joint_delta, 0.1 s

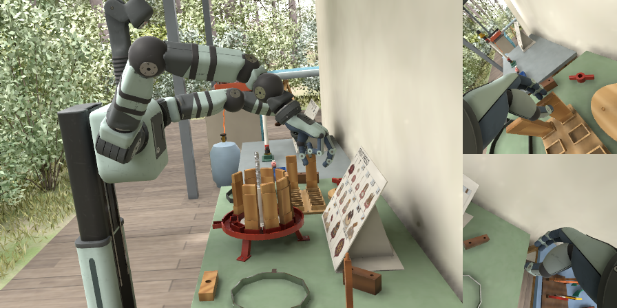R joints 151 31 21 93 47 -12 -16, 576 -347 386, 1 0 -100, 92 -39 1, 36, tips 12 15 104, 19 64 105, 6 63 105, -8 34 55. L joints 97 29 38 36 60 -2 22, 625 521 176, 25 1 -97, 2 -100 -1, 22, tips 13 -22 104, 20 -56 106, 5 -56 105, -8 -34 55. Torso joints 755. Base. Camera 486 -1419 686, -9 97 -24, 99 7 -10

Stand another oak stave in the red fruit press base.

R500500500500500500500501t500500500i500500500m500500500r500500500 L491502502500492501505492t500496500i500506500m500505500r500500500 B500500500
